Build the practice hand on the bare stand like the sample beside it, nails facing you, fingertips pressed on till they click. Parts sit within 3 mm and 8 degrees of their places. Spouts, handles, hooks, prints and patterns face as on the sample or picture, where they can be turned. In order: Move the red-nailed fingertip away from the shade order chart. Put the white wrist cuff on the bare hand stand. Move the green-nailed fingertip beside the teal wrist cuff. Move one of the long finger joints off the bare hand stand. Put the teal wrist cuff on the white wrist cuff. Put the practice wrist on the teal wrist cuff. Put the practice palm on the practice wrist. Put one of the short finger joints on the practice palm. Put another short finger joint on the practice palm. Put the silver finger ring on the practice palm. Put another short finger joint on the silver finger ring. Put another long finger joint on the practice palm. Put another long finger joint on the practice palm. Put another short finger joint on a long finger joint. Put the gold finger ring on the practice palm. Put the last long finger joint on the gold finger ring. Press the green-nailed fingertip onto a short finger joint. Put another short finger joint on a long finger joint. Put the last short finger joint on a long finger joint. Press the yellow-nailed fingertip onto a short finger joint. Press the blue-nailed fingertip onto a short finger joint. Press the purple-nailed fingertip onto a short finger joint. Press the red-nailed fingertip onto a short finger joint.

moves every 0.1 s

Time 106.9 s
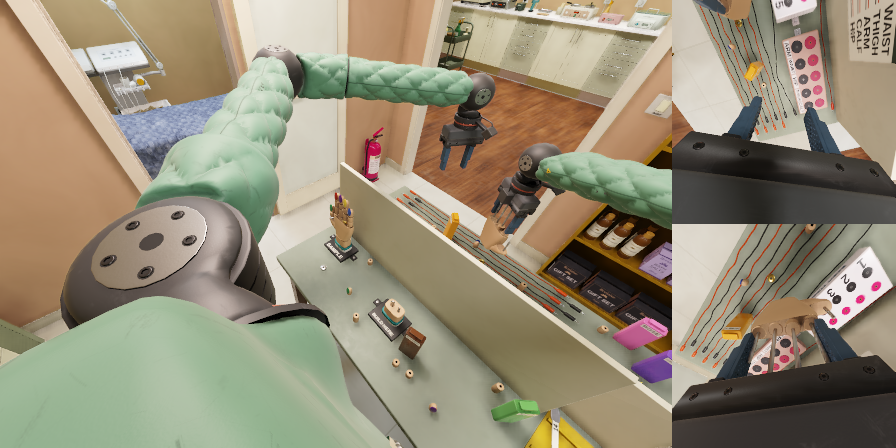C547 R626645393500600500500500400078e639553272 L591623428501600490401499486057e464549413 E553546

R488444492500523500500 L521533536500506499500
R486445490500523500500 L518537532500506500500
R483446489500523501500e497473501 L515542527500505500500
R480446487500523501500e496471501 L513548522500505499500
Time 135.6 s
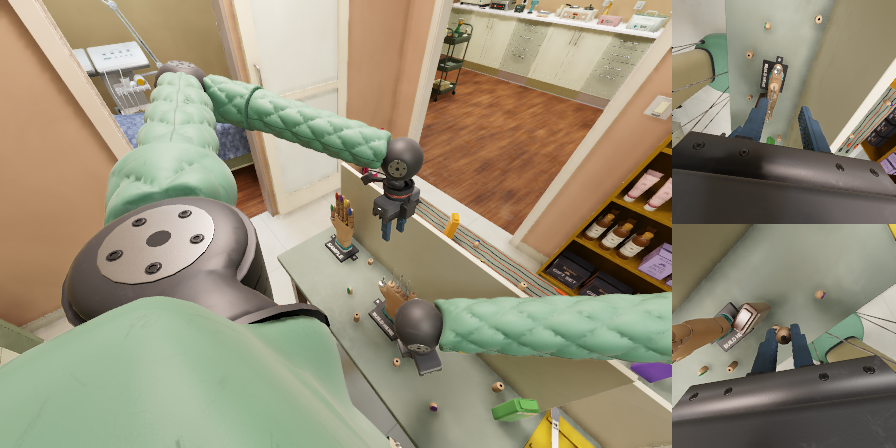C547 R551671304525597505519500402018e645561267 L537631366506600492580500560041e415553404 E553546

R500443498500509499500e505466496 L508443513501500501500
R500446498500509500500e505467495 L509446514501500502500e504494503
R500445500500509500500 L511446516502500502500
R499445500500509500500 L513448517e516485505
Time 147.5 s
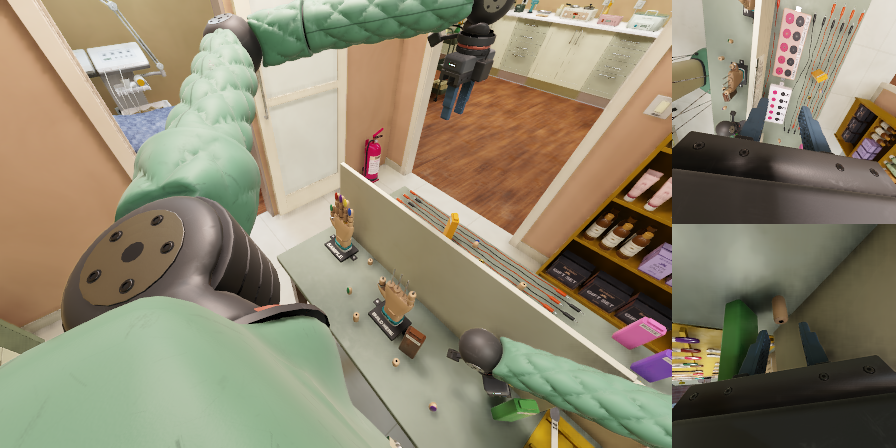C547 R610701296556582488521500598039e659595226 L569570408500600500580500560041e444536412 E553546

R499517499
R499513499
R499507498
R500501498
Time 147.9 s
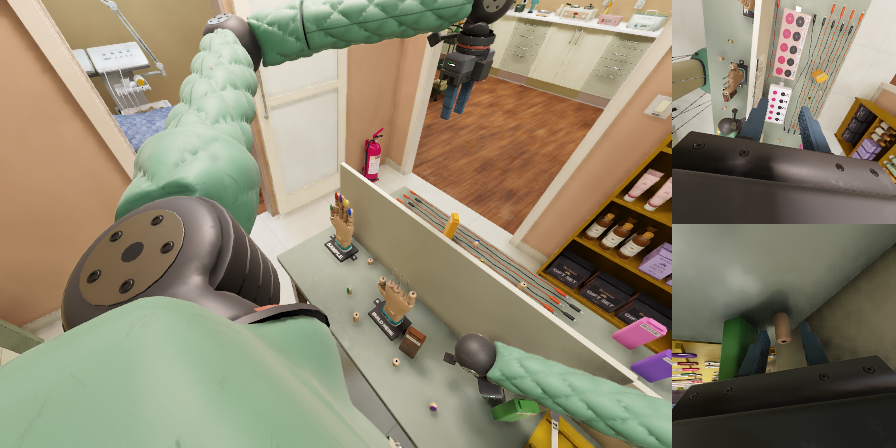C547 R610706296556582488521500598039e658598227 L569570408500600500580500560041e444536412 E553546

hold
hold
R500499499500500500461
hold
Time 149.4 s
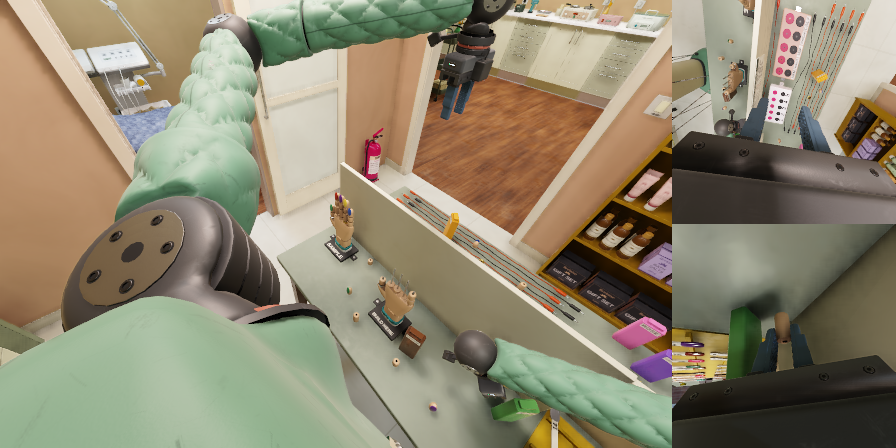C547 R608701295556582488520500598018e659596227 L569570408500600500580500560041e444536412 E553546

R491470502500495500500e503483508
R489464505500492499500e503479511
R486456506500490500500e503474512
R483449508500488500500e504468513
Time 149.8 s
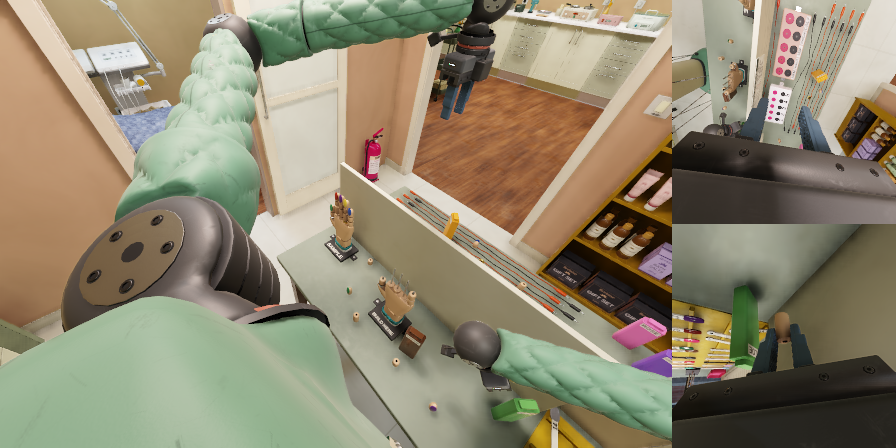C547 R602683298557582496508500600018e660587230 L569570408500600500580500560041e444536412 E553546

R482447509500487500500e503466514
R482448509500487500500e502466514
R482446510500487500500e501464514
R482447509500487500500e500465512
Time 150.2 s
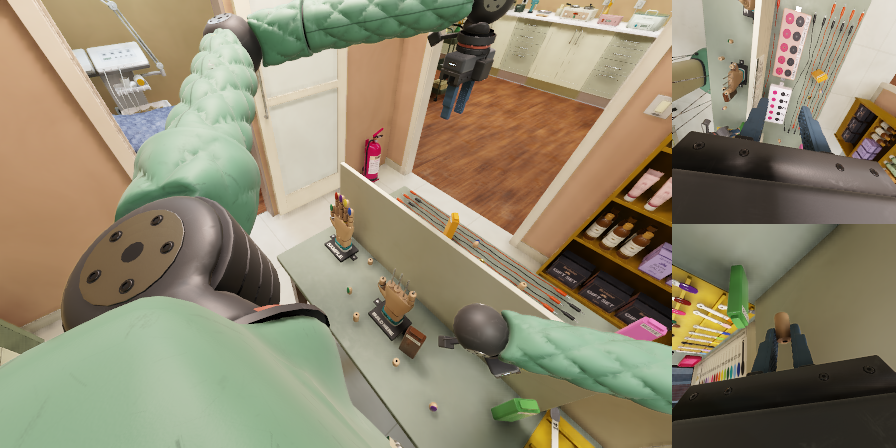C547 R595663302557582506490500600018e662571236 L569570408500600500580500560041e444535412 E553546

R481446510500486500500e499463512
R481447510500487500500e498463512
R480449510500487500500e496465512
R479447511500487500500e497465511
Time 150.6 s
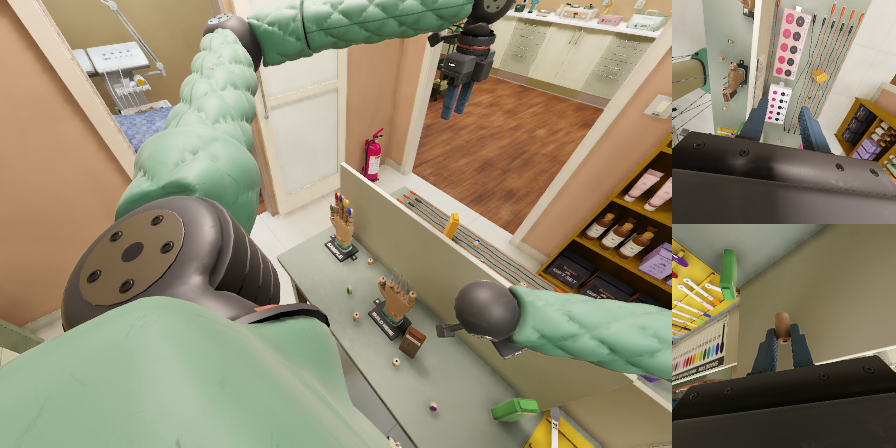C547 R587641307555582517471500596018e661556241 L569570408500600500580500560041e444536412 E553546

R479447512500487500500e496464509
R479449512501487500500e496465507
R478450512501487500500e493466508
R477448513500486500500e493465507
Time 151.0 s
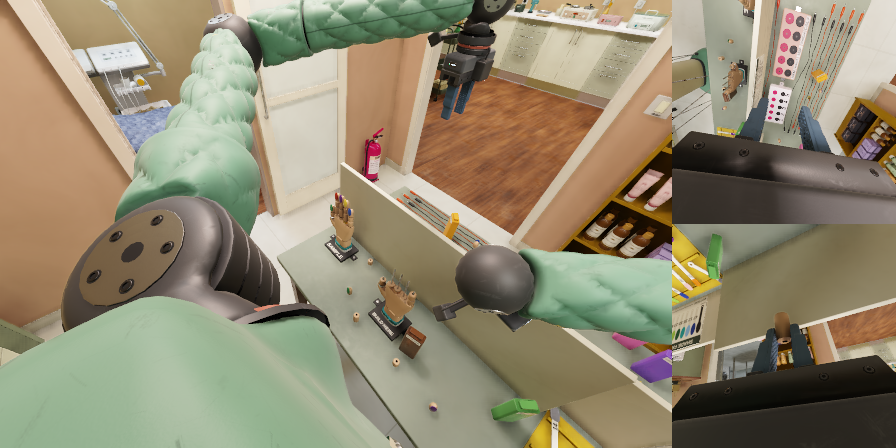C547 R577616313550582529450500587018e658539245 L569570408500600500580500560041e444535412 E553546

R477451513500487500500e491467507
R476449514500487500500
R474451515500487500500
R473451516501487500500
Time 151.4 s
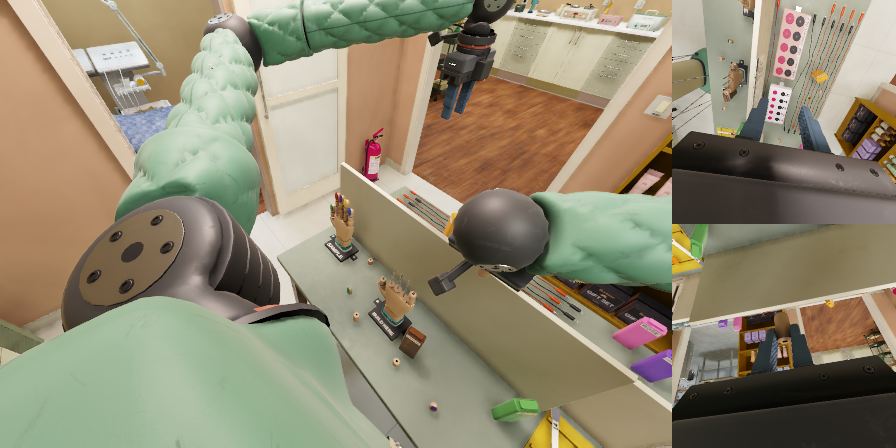C547 R566595320543582538434500575018e654524248 L569570408500600500580500560041e444535412 E553546

R473454516501487500500e490475507
R471454518500486500500e488475509
R469456519500487500500e487478511
R467459521500487500500
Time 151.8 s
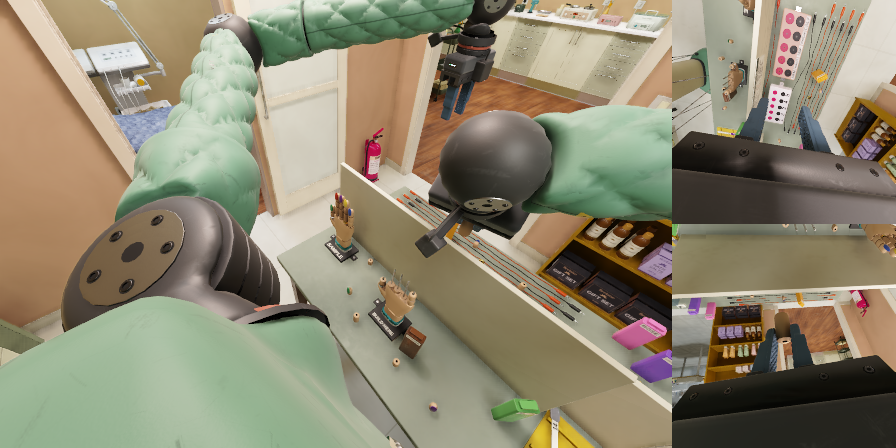C547 R553576329535582545421500561018e648512253 L569570408500600500580500560041e444535412 E553546

R465463524501487500500
R462467527501486500500
R459476530501486501500e478496526
R457485533500487501500
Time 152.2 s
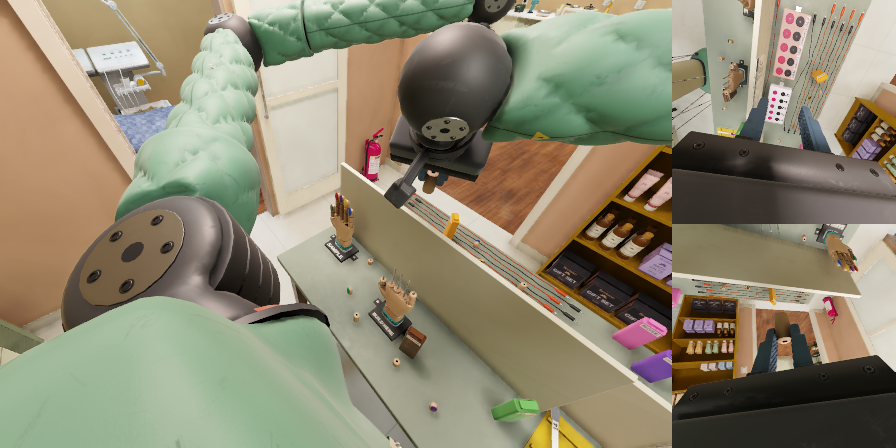C547 R537565342525582551410500544018e639506262 L569570408500600500580500560041e444536412 E553546

R457493535500487500500
R456498536501486500500
R457501535501486500500
R458503535501487500500e473513531
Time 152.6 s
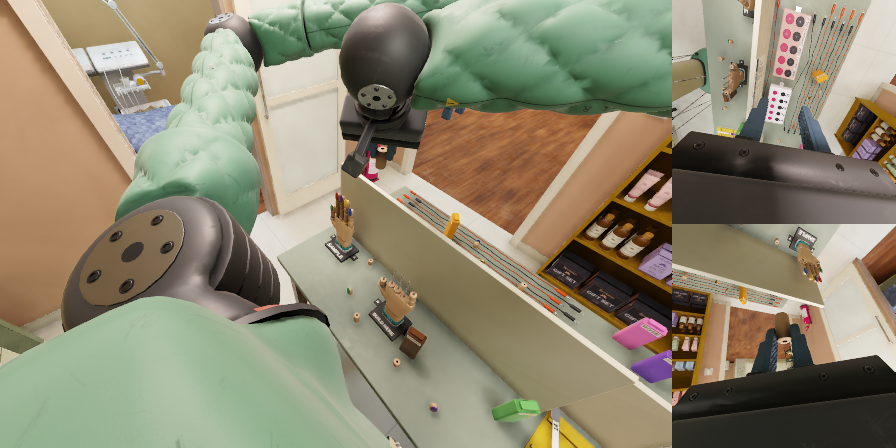C547 R521564356516582555404501527018e627508276 L569570408500600500580500560041e445535411 E553546

R461507532501488501500e475513527
R467511528501488501500e480518523
R484519515501489500500
R503527502501491500500
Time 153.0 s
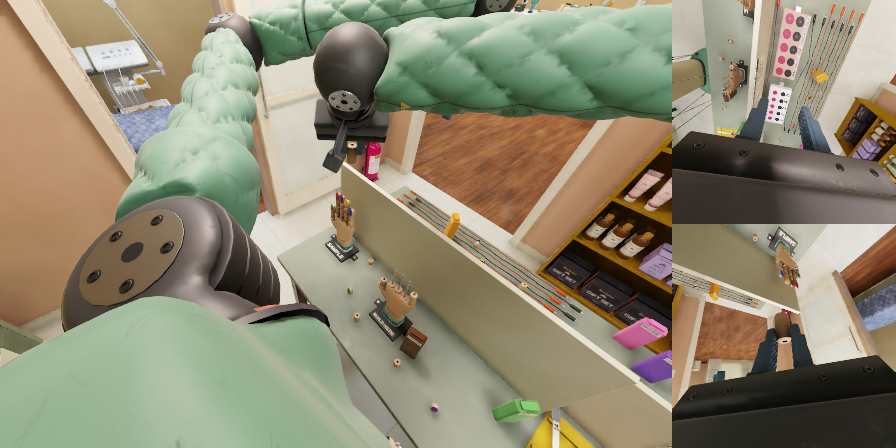C547 R508569368506582557401501510018e619513284 L570570407500600500580500560041e446535411 E553546

R517537491500490501500
R524543486500488500500
R525546485500487500500
R524545486500487500500e530533480
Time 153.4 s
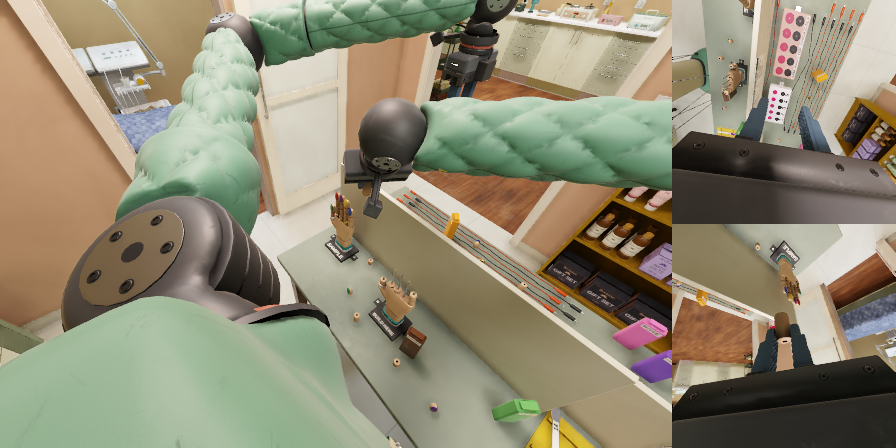C547 R517590363495582557400500491018e630526279 L570570407500600500580500560041e445535411 E553546

R523546486500487500500e529532478
R523546485500487500500e530534475
R524547485500486500500e528536474
R525547485500486500500e526533473
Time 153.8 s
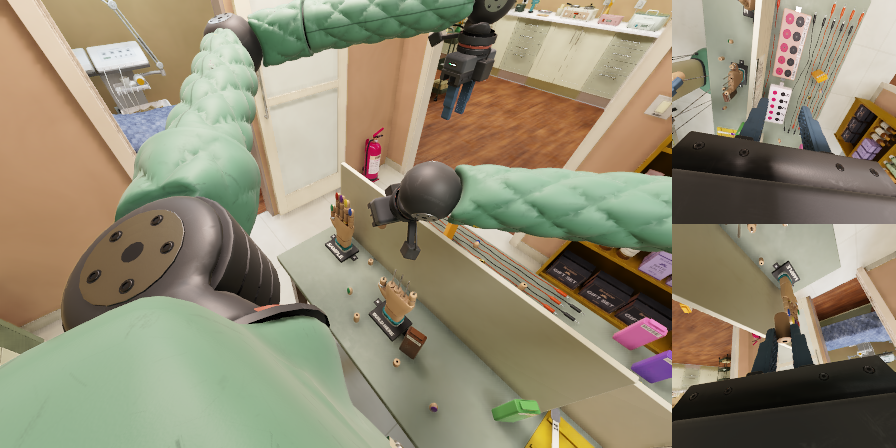C547 R526608359485582556404500473018e643539268 L569570407500600500580500560041e445535411 E553546

R526546485500487500500e524527473
R526546484500487500500e519524475
R524543485500487500500e517521477 Le505503501
R522543486500488500500e514518480
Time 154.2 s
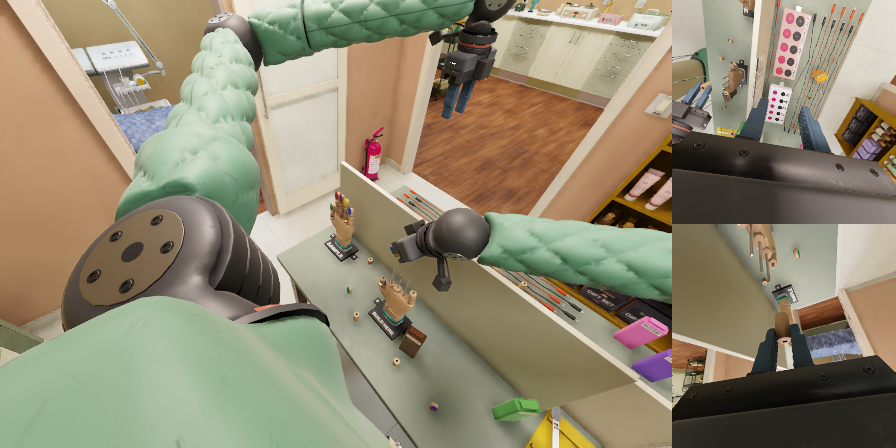C547 R538630352473582551412500453018e652550257 L569570408500600500580500560041e444536411 E553546

R517531490500491500500e508510487
R512526491500493500500
R506518494
R502514497
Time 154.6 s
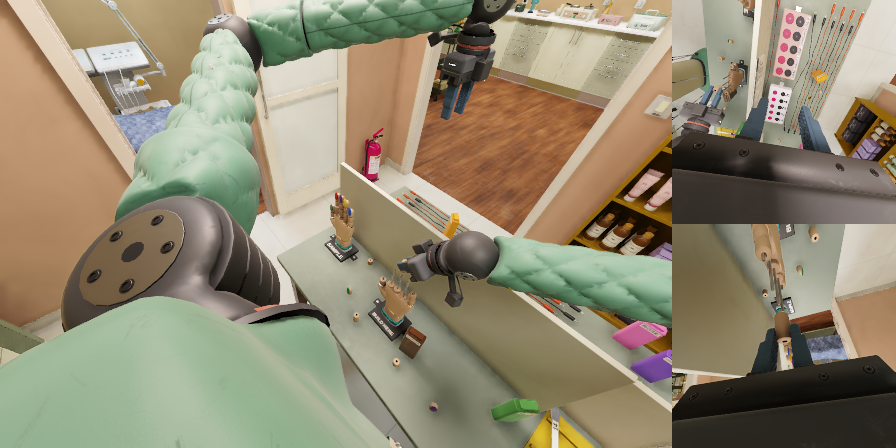C547 R543641350469582549416500445018e655555251 L569570408500600500580500560041e444536412 E553546

R500508498
hold
hold
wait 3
R499499498
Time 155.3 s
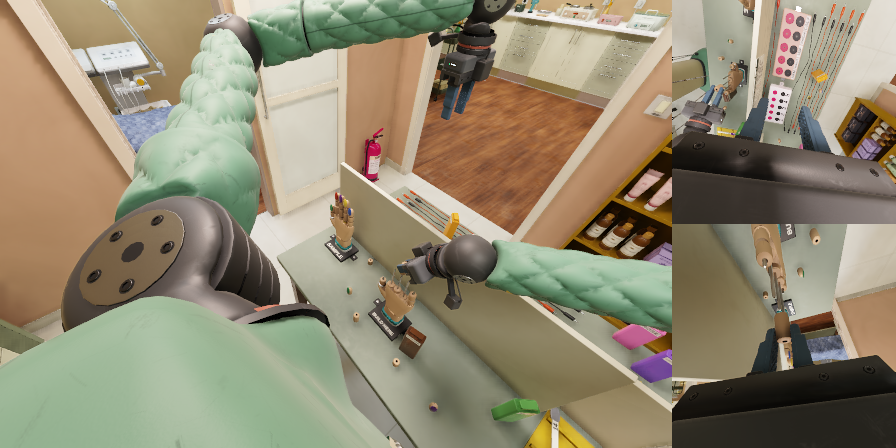C547 R543643350469582549416500446018e655557251 L569570408500600500580500560041e444536411 E553546

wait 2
R499498498
hold
R499499498
R499503499
R499506499
R500507498
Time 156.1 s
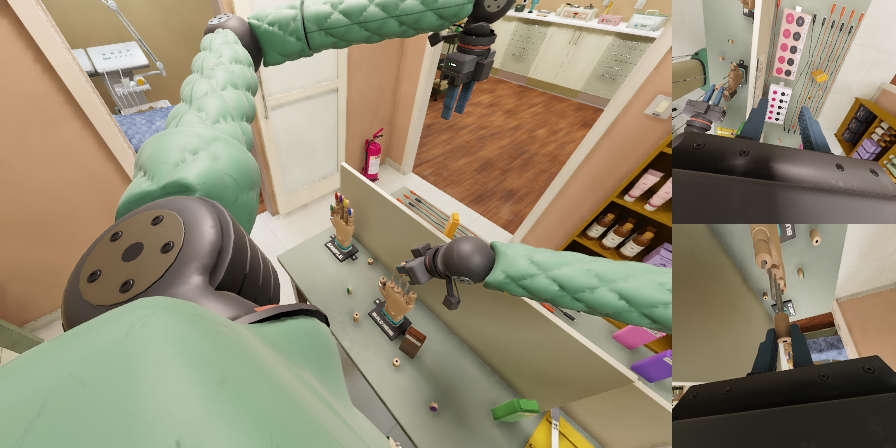C547 R543644350469582549416500446018e655558251 L569570408500600500580500560041e444536411 E553546

R500507498e496502505
R499511498
R499515498
R500522498
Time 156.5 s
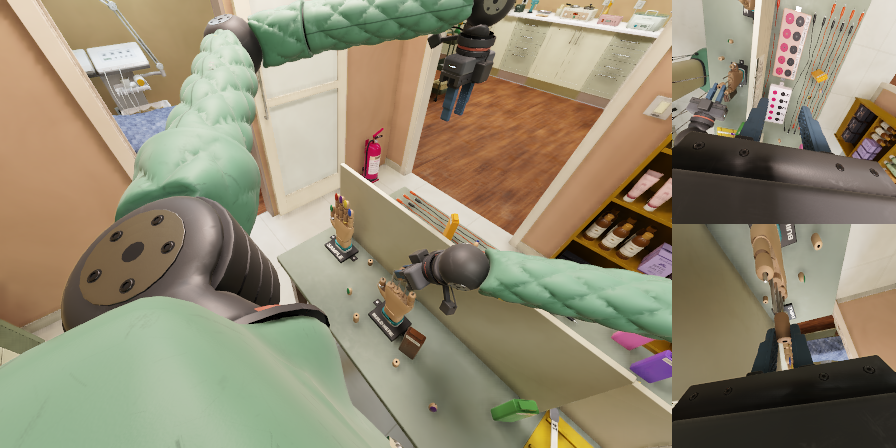C547 R543650350469582549416500446018e654563252 L569571408500600500580500560041e444536411 E553546

R500525498e496517504
R500525498e495516505
R499523498e495517504
R499517498e496513503
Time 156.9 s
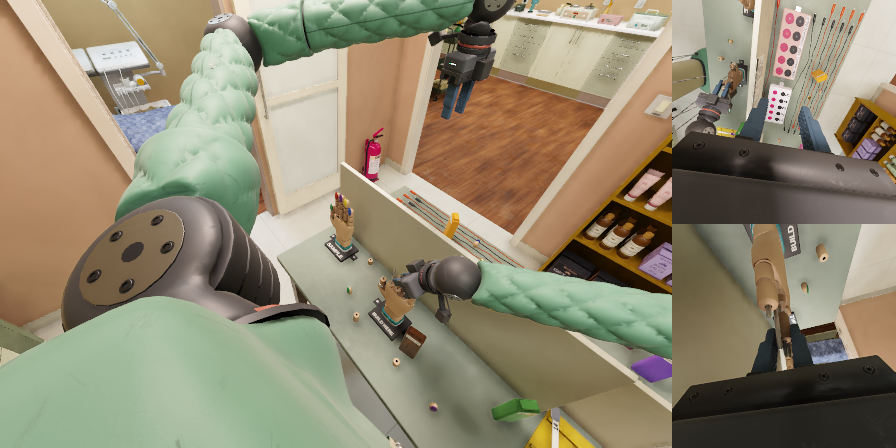C547 R543661350469582548416500446018e653570252 L569570408500600500580500560041e444535411 E553546

R499510498e496507504
R499504498e497502504
Re497500504
hold
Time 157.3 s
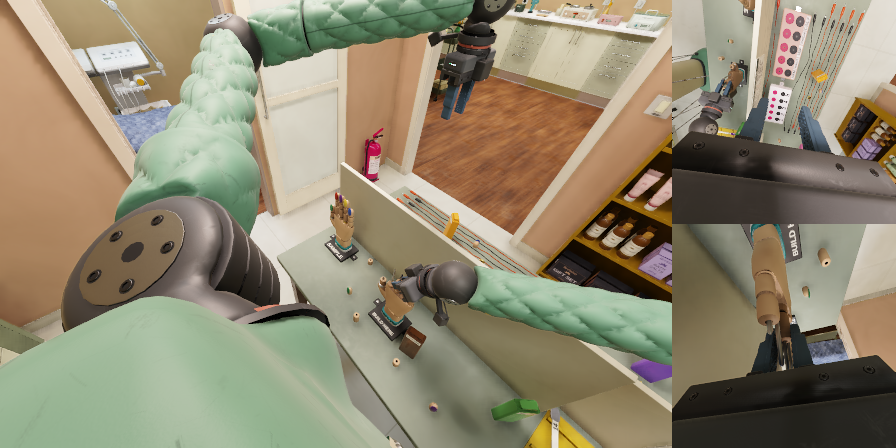C547 R543664350469582549416500446018e653572252 L569570408500600500580500560041e444536412 E553546

hold
R499500498499500500522 L507498495500503500500
L516498492500508500500
L528499487500514500500
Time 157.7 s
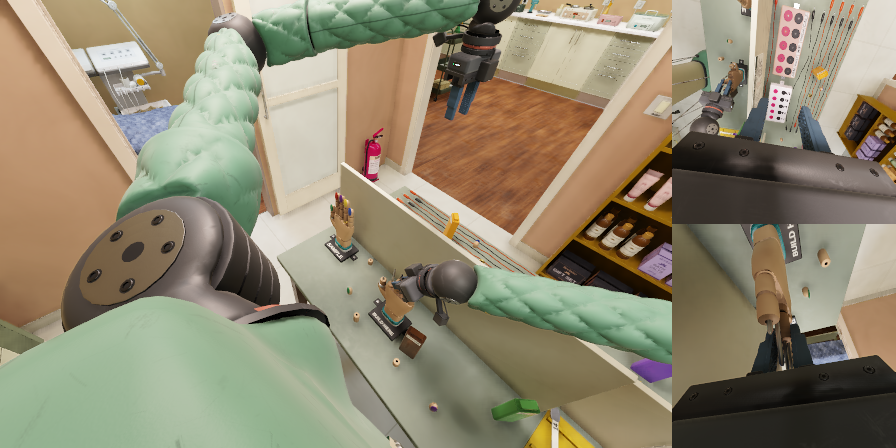C547 R543664350469582548416500446018e653572252 L572570407500600500583500556041e448535412 E553546

R500498498 L538501483500520500500e542497504
R500490499 L546503480500524500500e550497503
R500480498 L548504479500525500500e553498501
R498467498 L549506478500526500500e556501499
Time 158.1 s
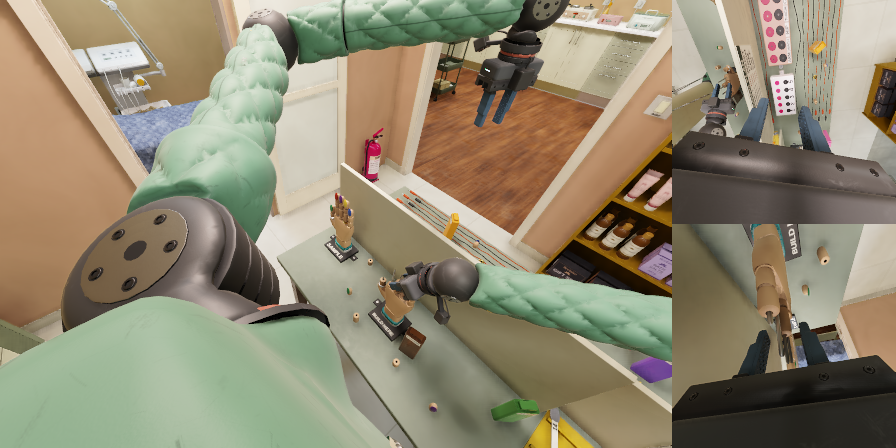C547 R543661350469582548416500446040e653569252 L590573399500600500597501525041e466534413 E553546

R499457498500498499500 L548507479500526500500e555502497
R498456495498492498500 L548511479500526499500
R497460492495487496500 L547514479500526499500
R496474488495486496500 L545517481501526500500
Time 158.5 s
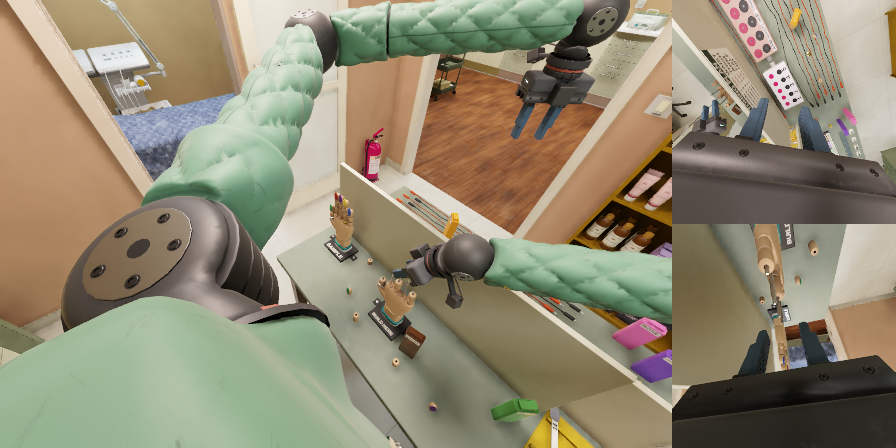C547 R542643349467584542422500438040e652548255 L611577392500600500599500487041e486534412 E553546

R496486481495486496500 L545520481501527500500
R496497469495484495500e494472504 L544524481500525499500e549513489
R494502459494480493500 L544527480500526499500e549513487
R492509452493476491500 L539530482500526500500e544518487
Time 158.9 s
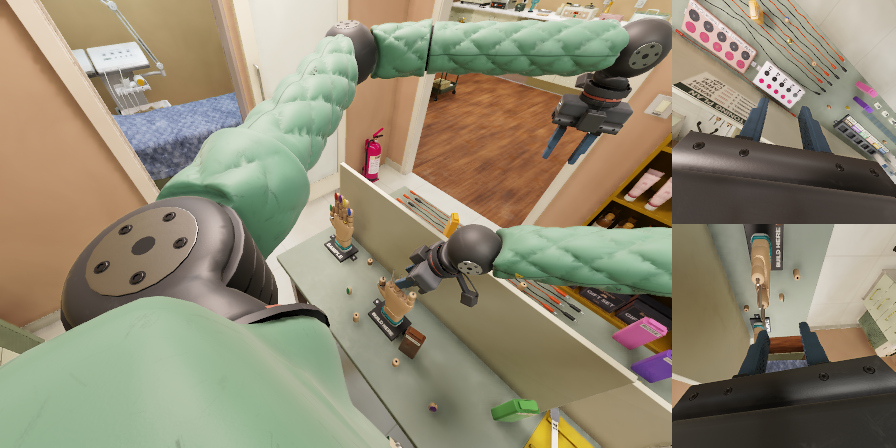C547 R540641337465590527440501420040e649533257 L630588384499600500586501450041e506538407 E553546

R491516448493472489500 L536533484500526499500e543520486
R493524450495471487500 L533537486500526499500
R493532454495470487500 L531541486500526499500
R496539463497470487500e478506529 L528543488500526500500
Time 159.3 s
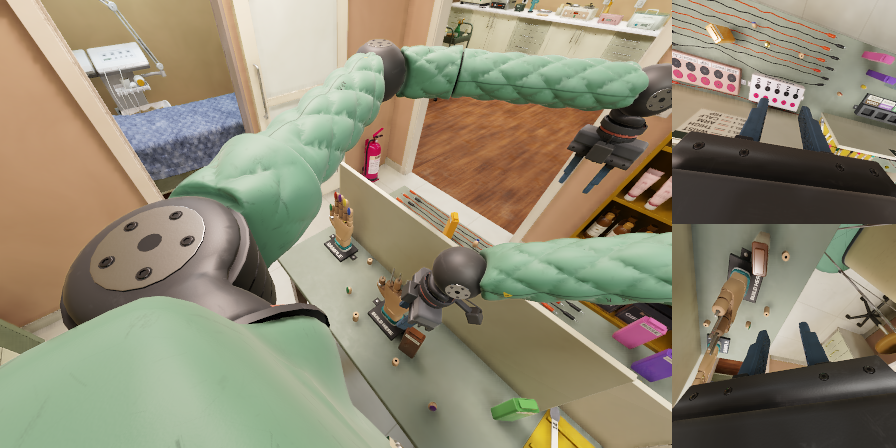C547 R537650317475597506478501402040e643528265 L645604379500600500561500420041e520546403 E553546

R499545472498471486500 L525545489501526500500
R500549481500471486500 L522547489501526499500
R502550489501471486500e476531530 L518547491500526499500e527528484
R502552493503470486500e488554519 L516550492500527499500e524528485
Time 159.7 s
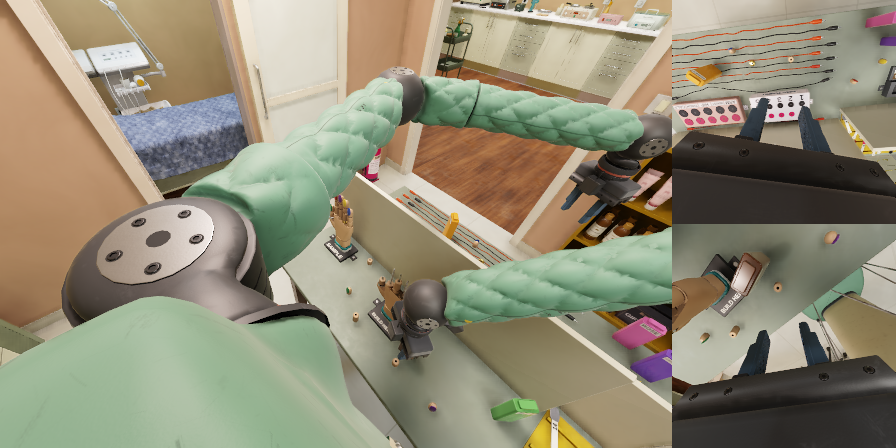C547 R537669309492600499516500401040e630536280 L654622375500600500530500405041e531556397 E553546

R503550498505472488500e500568505 L513549493500526499500e522529485
R502544499505475490500e504566497 L511550493500525500500e521531484
R502537499505480491500e504558493 L509551494501525500500e519530484
R501529499504488494500e507550487 L506553495501526499500e517532485
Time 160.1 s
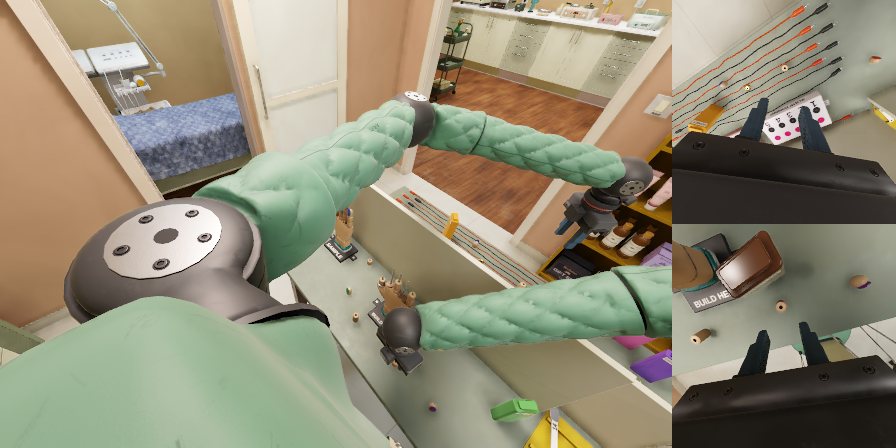C547 R538690308508600505554500416040e630563280 L660645373499600500492499400041e537567392 E553546

R499519499502495497500e510541483 L503551497500527499500e516532485
R499508500e508522487 L501550498500526500500e514532484
R499502499501500500500 L500553498500526500500e515533482
R500499499 L500552499500526499500e513533482
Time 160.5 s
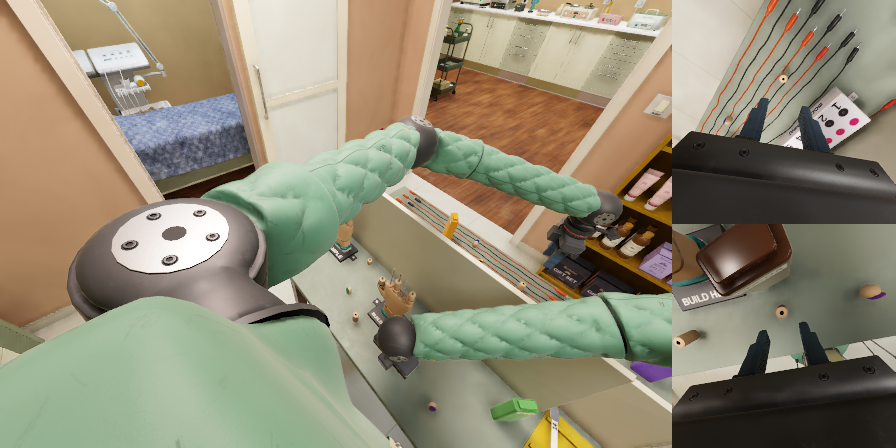C547 R538697309511599508560500420040e632574277 L661671372499600499450499414041e540579388 E553546

L500550499501526499500e513532481
L499546499501523500500e515531479
L500541498500520500500e514528479
L500530498500513500500
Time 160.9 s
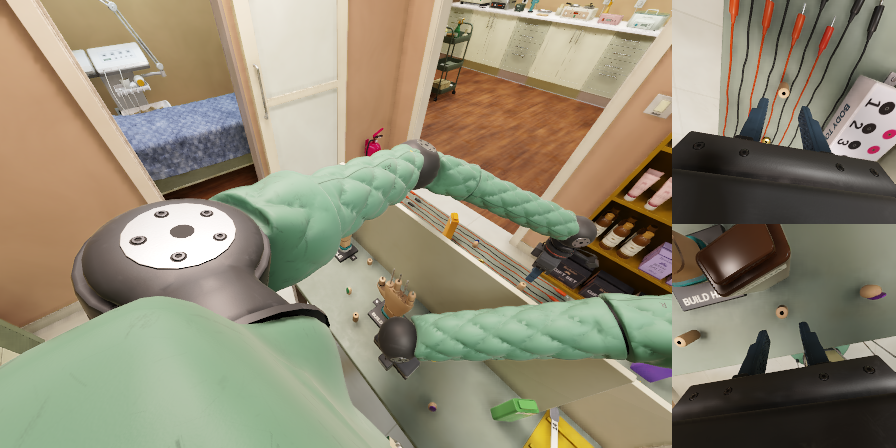C547 R538697309511599509560500420040e632574277 L661692372500600500423499436041e544589382 E553546

L499519499501505500500
L500507498
L499501498
hold
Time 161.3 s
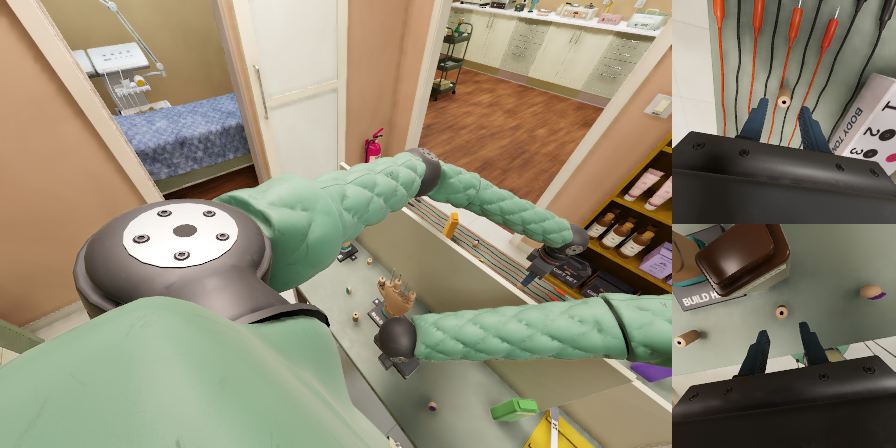C547 R538697309511599509560500420040e632574277 L661698372500600500420500440041e544592381 E553546

hold
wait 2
R500499499
L499498499
R500499499
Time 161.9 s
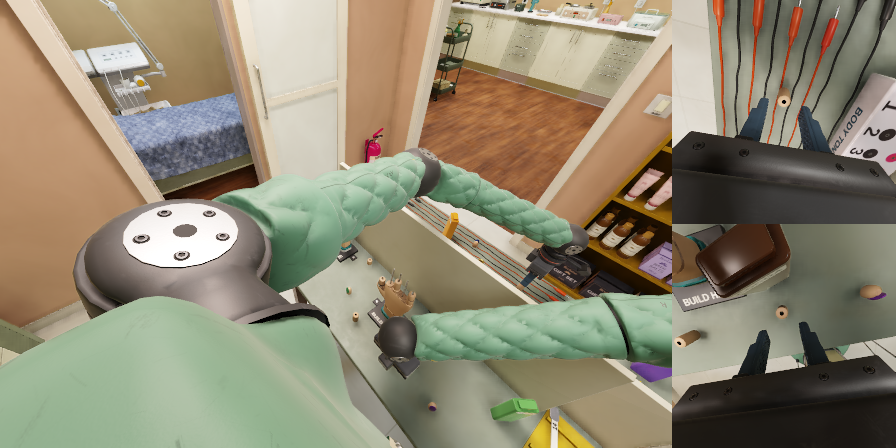C547 R538697309511599509560500420040e632574277 L661698372500600500420500440041e544592381 E553546

hold
L500498499
hold
L500502498
L499509498
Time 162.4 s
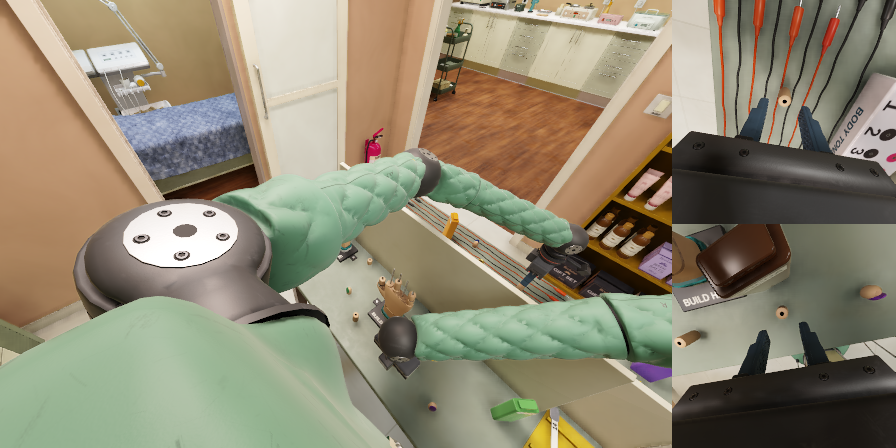C547 R539697309511599509560500420040e632574277 L661698373500600500420500440041e544593380 E553546

L499515498
L499518499
L500517499500500499500
L499516499
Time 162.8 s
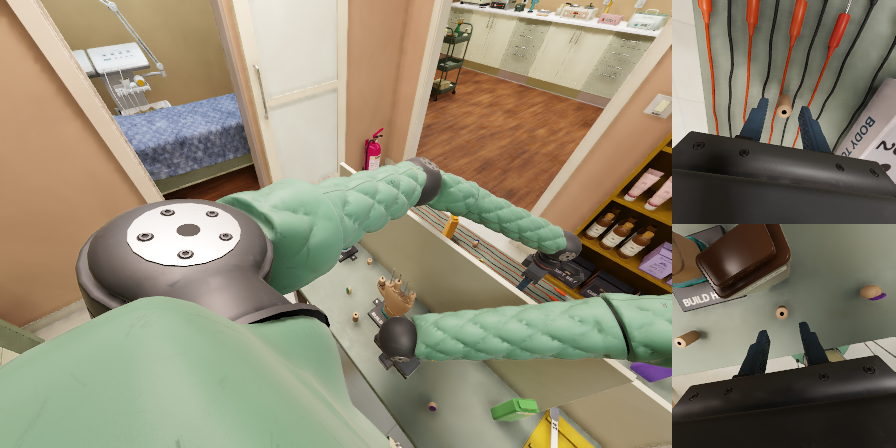C547 R539697309511599509560500420040e632574277 L661705372500600500420500440041e545598377 E553546

L499510499
hold
hold
hold
hold
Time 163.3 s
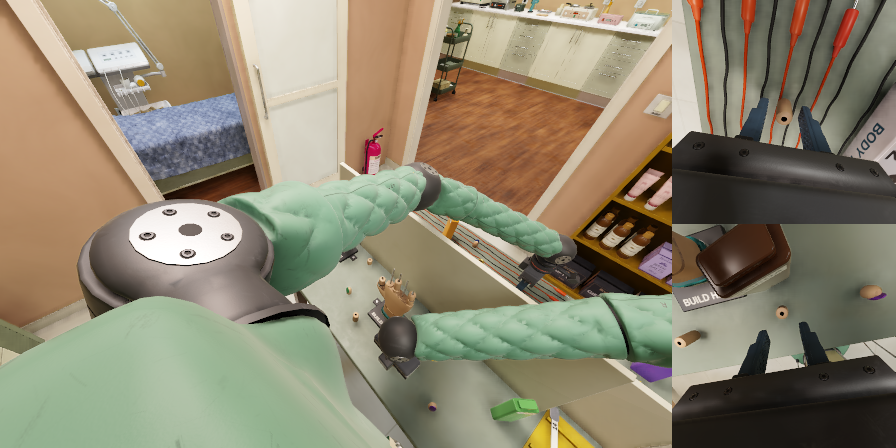C547 R539697309511599509560500420040e632574277 L661709373500600500420500440041e545600377 E553546

L500498498500500500460
hold
hold
L499498499
hold
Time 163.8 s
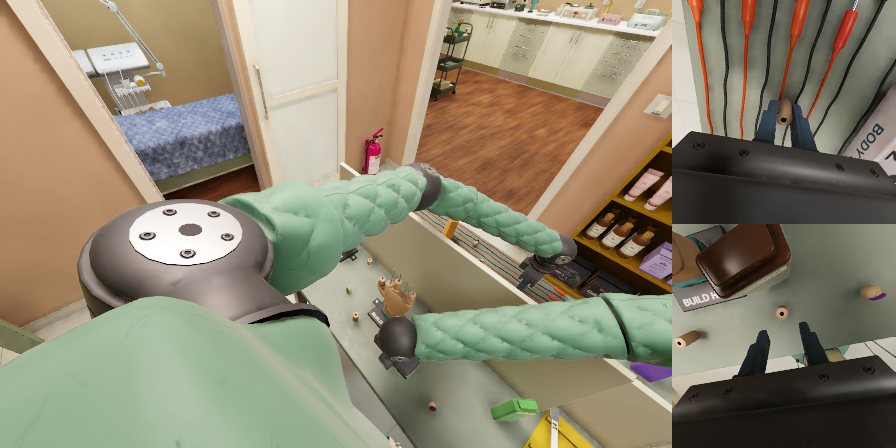C547 R539697309511599509560500420040e632574277 L661709372500600500420500440017e545600376 E553546

hold
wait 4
L500493499e509500492
L500484499e508495496
L499471499e504490502
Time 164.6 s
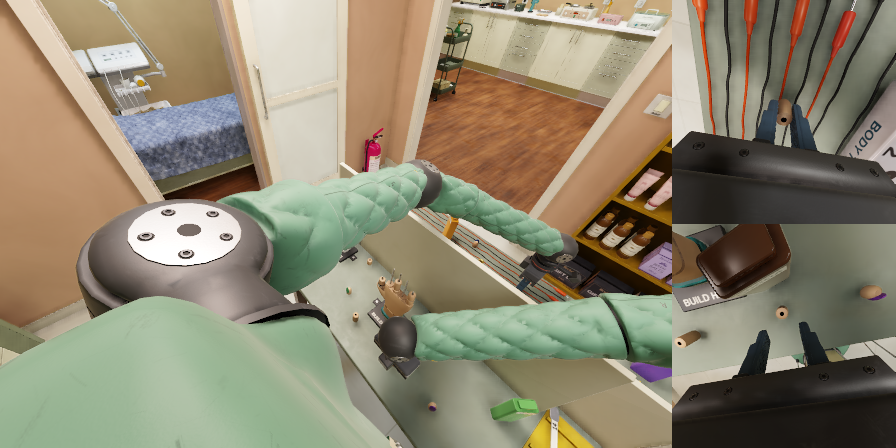C547 R539697309511599509560500420040e632574277 L661707373500600500420500440017e545597377 E553546

L498459498e500484507
L496450498e499480510
L495444497e495477512
L491444498e494475513
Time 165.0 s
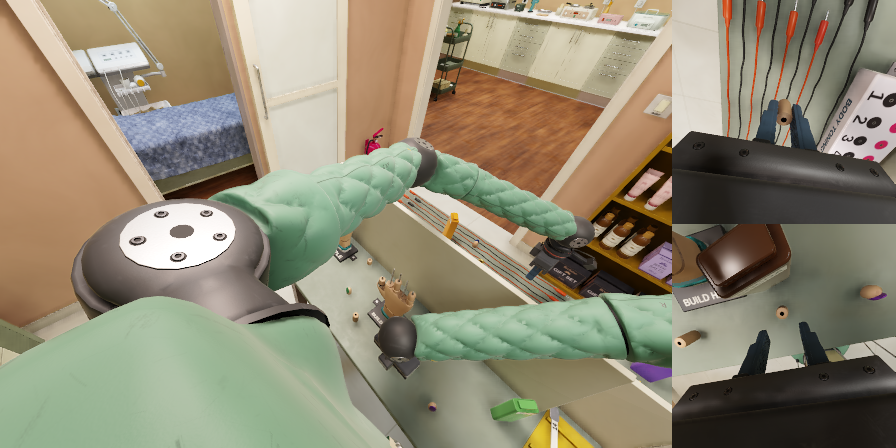C547 R538697309511599509560500420040e632574277 L660687372501600500420501440017e541586385 E553546

L489445497
L485445496
L481447496
L477447496e485478514
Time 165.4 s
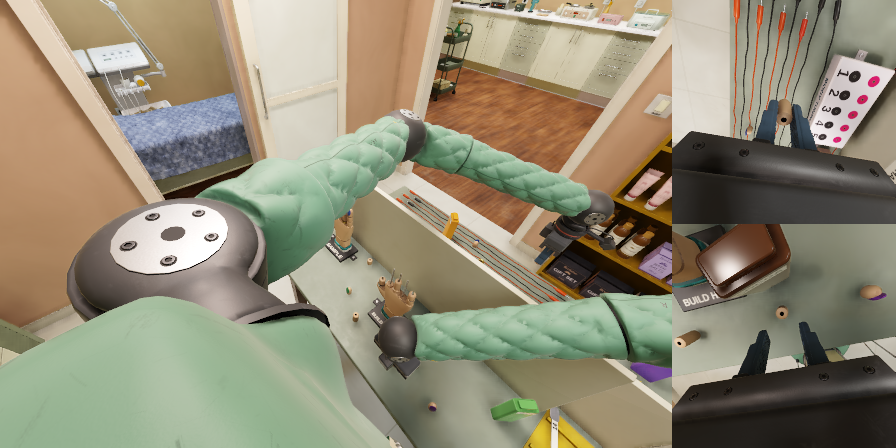C547 R539697309511599509560500420040e632574277 L654664371501600500420501440017e533574394 E553546

L474452494e484478513
L470454494e480479514
L465455494e475481515
L461460493e473485514
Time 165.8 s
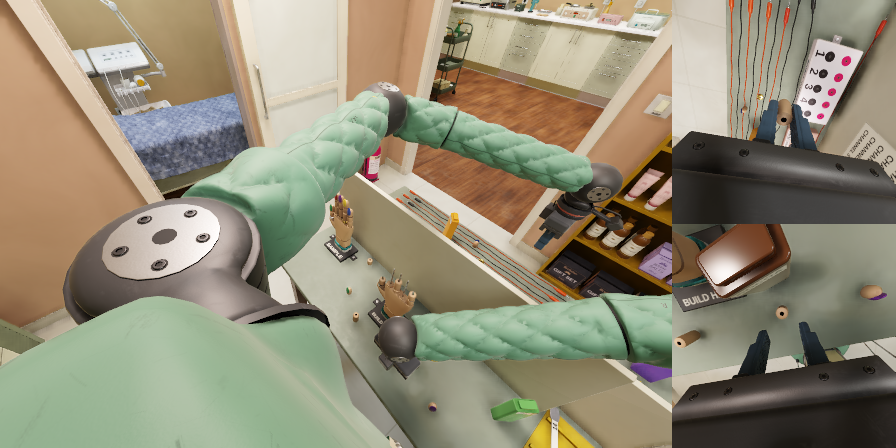C547 R539697309511599509560500420040e633574276 L641644369501600500420501440017e521562402 E553546

L458464492e469487514
L455468492e468489513
L453472492e466491512
L450475491e462489512
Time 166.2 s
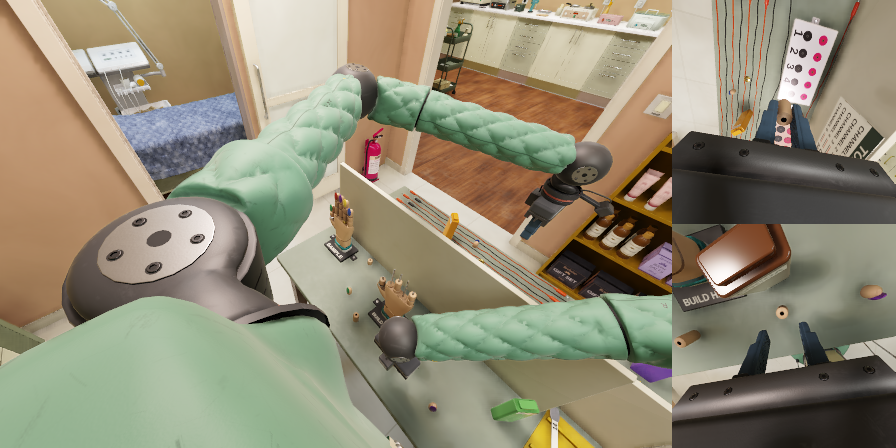C547 R539698309511599509560500420040e633574276 L623631367501600500420501440017e504556408 E553546

L448479491
L447483490
L446485491
L445489490
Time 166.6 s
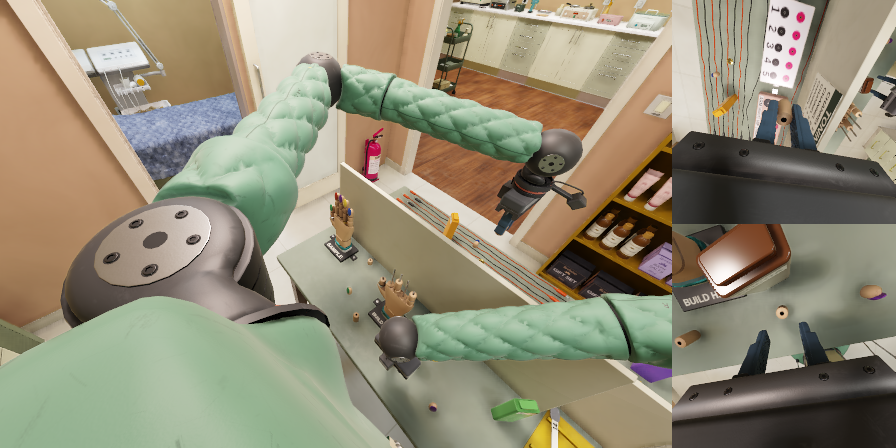C547 R539697309511599509560500420040e633574276 L600623363501600500420501440017e485552413 E553546

L445492490e457498505
L445494490e455497503
L445496491
L444497491
